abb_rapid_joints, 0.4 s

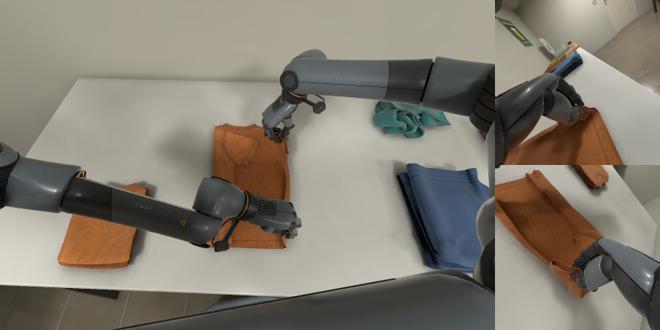R joints 69 59 -82 94 99 -57 -45, 573 -189 886, 0 -31 -95, 3 95 -31, 0, tips 16 45 120, 25 58 124, 6 58 123, -13 53 121. L joints 68 39 -109 117 29 -7 29, 300 -131 847, -7 -28 -96, 16 94 -28, 0, tips 17 -45 121, 24 -57 124, 6 -55 124, -13 -51 121. Torso joints 696. Base. Head -9 56. Camera 121 -11 1439, 55 -9 -83, -16 -99 0
T_ROB_R: MoveAbsJ [68.8,59.5,-81.7,93.8,98.7,-57.4,-45.4], vmax, fine, tool0;
T_ROB_R: g_MoveTo 0.0;
T_ROB_R: Set_thumb [15.9,45.2,120.1];
T_ROB_R: Set_index [24.5,58.1,123.9];
T_ROB_R: Set_middle [5.6,57.5,123.1];
T_ROB_R: Set_ring [-13.1,53.4,121.1];
T_ROB_L: MoveAbsJ [67.8,38.6,-109.3,117.1,28.7,-7.3,28.5], vmax, fine, tool0;
T_ROB_L: g_MoveTo 0.0;
T_ROB_L: Set_thumb [16.6,-44.6,121.5];
T_ROB_L: Set_index [24.4,-56.8,124.3];
T_ROB_L: Set_middle [5.6,-55.5,123.8];
T_ROB_L: Set_ring [-13.0,-51.4,121.4];
Set_torso [696.2];
Set_base [0.0,0.0,0.0];
Set_head [-9.0,56.1];

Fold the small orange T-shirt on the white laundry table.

T_ROB_R: MoveAbsJ [73.2,51.7,-84.4,91.9,92.3,-62.1,-37.2], vmax, fine, tool0;
T_ROB_R: Set_thumb [20.9,67.2,108.0];
T_ROB_R: Set_index [22.5,40.1,115.9];
T_ROB_R: Set_middle [5.6,50.5,119.9];
T_ROB_R: Set_ring [-13.2,53.3,121.2];
T_ROB_L: MoveAbsJ [63.5,43.0,-108.4,116.7,26.7,0.7,25.5], vmax, fine, tool0;
T_ROB_L: Set_thumb [21.1,-71.0,107.4];
T_ROB_L: Set_index [22.4,-38.3,116.1];
T_ROB_L: Set_middle [5.6,-46.6,119.6];
T_ROB_L: Set_ring [-13.0,-51.3,121.4];
Set_head [-9.0,56.0];
